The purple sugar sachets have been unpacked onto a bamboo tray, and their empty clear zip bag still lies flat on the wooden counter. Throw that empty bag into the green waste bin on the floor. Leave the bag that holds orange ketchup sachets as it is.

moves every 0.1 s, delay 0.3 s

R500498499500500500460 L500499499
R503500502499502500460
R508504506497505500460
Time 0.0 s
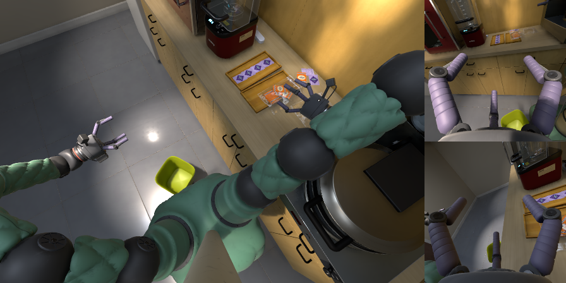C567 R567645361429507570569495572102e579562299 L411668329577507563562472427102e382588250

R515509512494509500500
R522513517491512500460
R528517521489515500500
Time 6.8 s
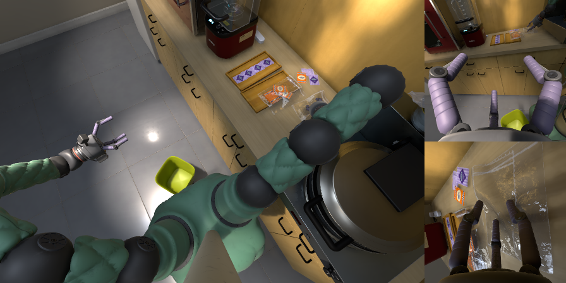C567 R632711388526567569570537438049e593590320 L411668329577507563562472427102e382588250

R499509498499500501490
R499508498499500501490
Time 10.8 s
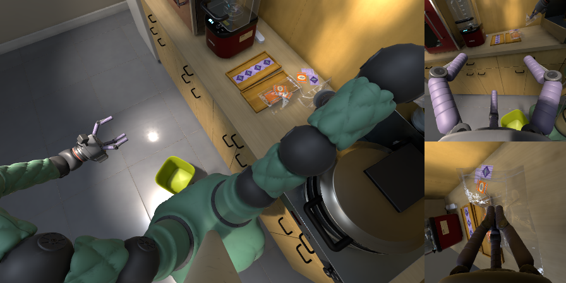C567 R622683382525568569570537438004e578566307 L411668329577507563562472427102e382588250

R439488501500488500500
R432487502501486500500
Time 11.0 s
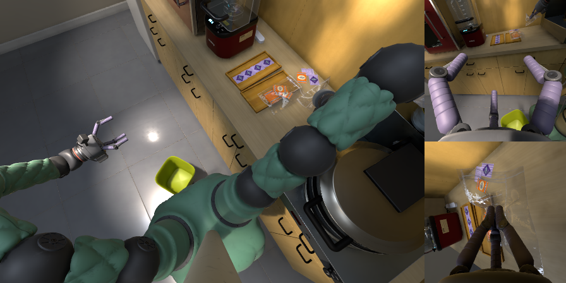C567 R619683382524568570571537439004e577565307 L411668329577507563562472427102e382588250

R428487501501484500500
R426487501501483501500
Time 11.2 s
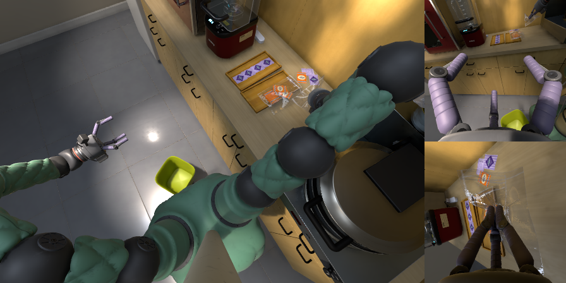C567 R610681383521568571574537444004e573562305 L411668329577507563562472427102e382588250

R425488500500482501500
R425490500500482501500
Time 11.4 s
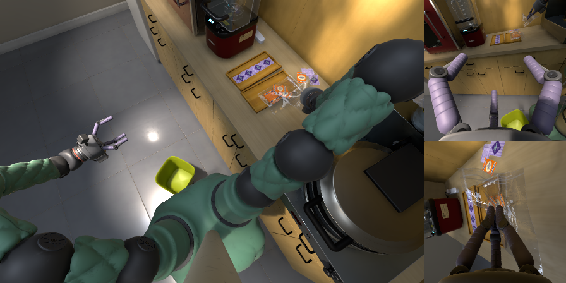C567 R601680383517568572577536448004e572561304 L411668329577507563562472427102e382588250

R425491499500482500500
R425492498501481501500
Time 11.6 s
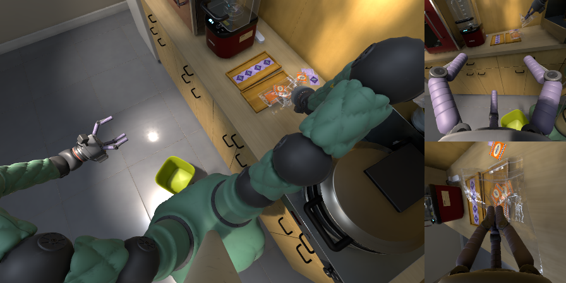C567 R590678384510567573582536455004e568559302 L411668329577507563562472427102e382588250

R424493497501480501500
R424495496501480501500e493496503
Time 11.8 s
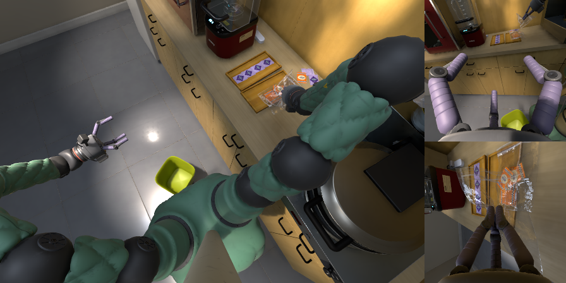C567 R575676384501567574586537465004e564556300 L411668329577507563562472427102e382588250

R424497495500479501500
R424500494500479500500
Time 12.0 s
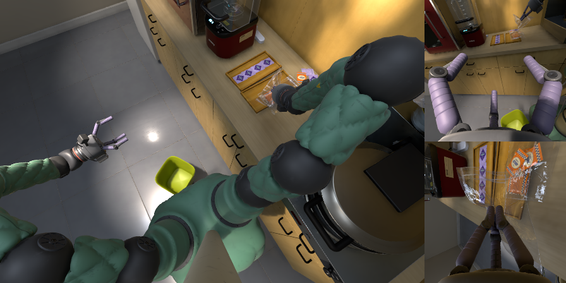C567 R563675383494567574589537474004e562556298 L411668329577507563562472427102e382588250

R425502492500478500500
R425506490500479501500
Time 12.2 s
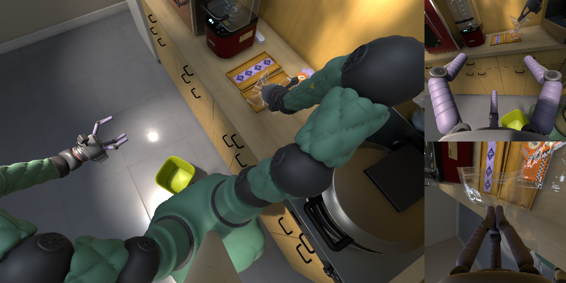C567 R553674383488567573591537482004e562555298 L411668329577507563562472427102e382588250

R426509489500479501500
R426514487500479501500
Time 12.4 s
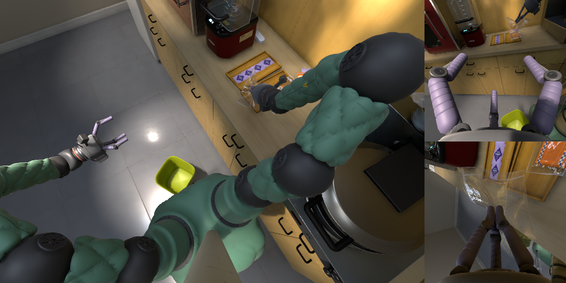C567 R541674382479567571593537492004e561555300 L411668329577507563562472427102e382588250

R428518486501478501500
R430523484501479501500
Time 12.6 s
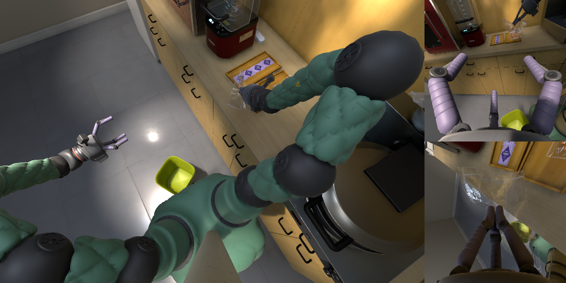C567 R529675381471567568593537503004e560556301 L411668329577507563562472427102e382588250

R433528483501480501500
R436533481500481501500
